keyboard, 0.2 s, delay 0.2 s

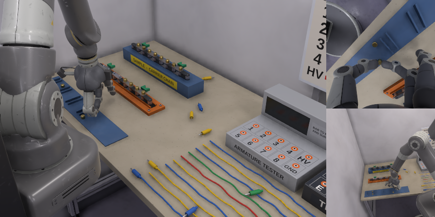R -238 724 1105, 1 100 7, 14 -7 99, 6, tips 0 -18 158, 30 101 173, 0 12 161, -30 104 172. Camera 1557, -1 55 84, 100 3 0

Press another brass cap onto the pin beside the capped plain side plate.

> d15 r12 w52 e2 x6 index 0 -1 1 ring 0 0 -1
